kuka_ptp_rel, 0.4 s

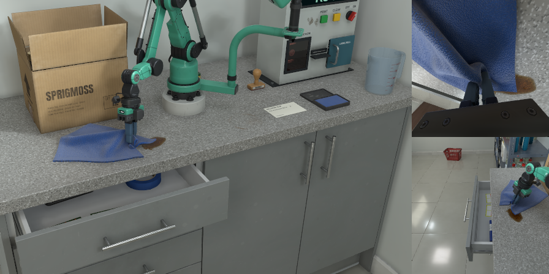R joints 15 26 155 6 79 -89, 303 -60 28, 21 5 -98, -94 28 -19, 5. Camera 1498 499 761, -84 -23 -49, -28 96 2

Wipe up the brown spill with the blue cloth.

PTP_REL {A1 -3.90, A2 -1.89, A3 8.49, A4 -4.74, A5 -0.41, A6 -0.52}
GRIP(4.1)
